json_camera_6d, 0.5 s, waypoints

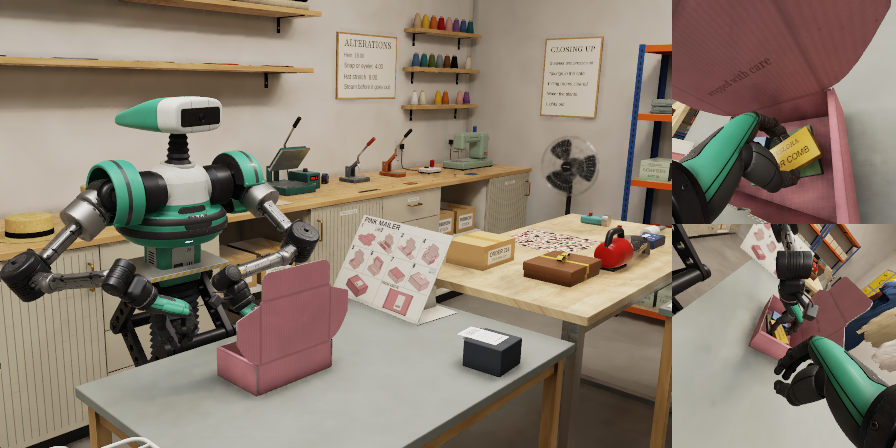R -363 271 1507, 10 95 28, 81 -24 53, 5, tips 14 36 124, 24 57 125, 6 56 125, -10 41 66, -21 39 59. L -184 338 1656, -1 98 21, -96 -7 26, 45, tips 15 -16 125, 23 -75 126, 7 -75 125, -10 -43 56, -22 -42 51. Base. Camera 726, 1 -98 -21
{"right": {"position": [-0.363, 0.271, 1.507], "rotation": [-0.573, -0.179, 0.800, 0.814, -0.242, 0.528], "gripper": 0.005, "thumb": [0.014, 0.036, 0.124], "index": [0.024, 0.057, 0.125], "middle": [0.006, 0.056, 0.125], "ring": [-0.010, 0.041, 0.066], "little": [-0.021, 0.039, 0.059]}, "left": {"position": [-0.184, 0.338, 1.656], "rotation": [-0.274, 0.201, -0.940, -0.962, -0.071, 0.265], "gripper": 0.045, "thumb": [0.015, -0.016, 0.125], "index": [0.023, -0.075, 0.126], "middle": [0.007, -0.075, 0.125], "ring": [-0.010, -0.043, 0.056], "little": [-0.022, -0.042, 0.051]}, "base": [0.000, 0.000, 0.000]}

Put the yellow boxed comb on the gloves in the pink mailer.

{"right": {"position": [-0.363, 0.270, 1.506], "rotation": [-0.573, -0.179, 0.800, 0.814, -0.242, 0.528], "gripper": 0.005, "thumb": [0.015, 0.036, 0.124], "index": [0.024, 0.056, 0.125], "middle": [0.007, 0.056, 0.125], "ring": [-0.010, 0.041, 0.065], "little": [-0.021, 0.039, 0.059]}, "left": {"position": [-0.184, 0.350, 1.660], "rotation": [-0.274, 0.198, -0.941, -0.962, -0.071, 0.265], "gripper": 0.030, "thumb": [0.016, -0.030, 0.122], "index": [0.023, -0.067, 0.124], "middle": [0.006, -0.068, 0.124], "ring": [-0.010, -0.043, 0.056], "little": [-0.022, -0.042, 0.051]}, "base": [0.000, 0.000, 0.000]}
